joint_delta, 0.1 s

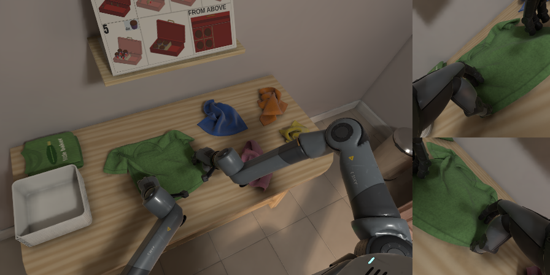R joints 91 48 -121 102 35 -39 104, 614 -83 801, -1 0 -100, 99 12 -1, 59, tips 17 9 124, 27 84 125, 6 85 125, -16 85 121. L joints 30 42 -51 106 17 -70 62, 589 126 795, 1 0 -100, -100 0 -1, 59, tips 17 -9 123, 27 -85 125, 6 -85 125, -16 -85 121. Torso joints 617. Base. Camera 175 228 1757, 48 -33 -81, -45 -89 10

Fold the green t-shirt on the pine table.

R493497501494494501502501t500500500i500499500m500499500r500500500 L498498498495496505501501t500500500i500501500m500501500r500501500
